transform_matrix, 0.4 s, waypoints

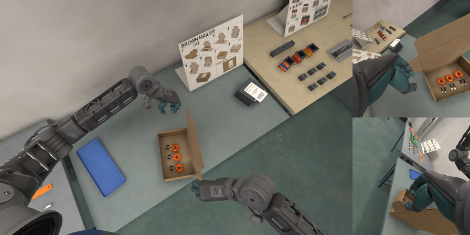R 248 -79 1043, 15 10 -98, -58 82 0, 28, tips 15 25 124, 21 69 125, 4 69 126, -12 69 122. L 465 187 1039, -23 3 -97, -64 75 17, 22, tips 15 -30 123, 21 -66 125, 4 -68 125, -13 -69 121. Base. Head 26 69. Camera 210 24 1737, 33 16 -93, 44 -90 0
right matrix: -0.804 -0.577 0.145 0.248 -0.568 0.817 0.102 -0.079 -0.177 0.000 -0.984 1.043; gripper: 0.028; thumb: 0.015 0.025 0.124; index: 0.021 0.069 0.125; middle: 0.004 0.069 0.126; ring: -0.012 0.069 0.122
left matrix: -0.736 -0.637 -0.227 0.465 -0.659 0.752 0.027 0.187 0.154 0.169 -0.974 1.039; gripper: 0.022; thumb: 0.015 -0.030 0.123; index: 0.021 -0.066 0.125; middle: 0.004 -0.068 0.125; ring: -0.013 -0.069 0.121
base: 0.000 0.000 0.000
head: 0.452 1.199

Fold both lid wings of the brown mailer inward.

right matrix: -0.802 -0.580 0.144 0.248 -0.570 0.815 0.103 -0.079 -0.178 0.000 -0.984 1.043; thumb: 0.015 0.025 0.125; middle: 0.004 0.069 0.125
left matrix: -0.782 -0.579 -0.233 0.531 -0.603 0.797 0.045 0.106 0.160 0.175 -0.972 1.042; gripper: 0.028; thumb: 0.015 -0.025 0.124; index: 0.021 -0.068 0.126; middle: 0.004 -0.069 0.126
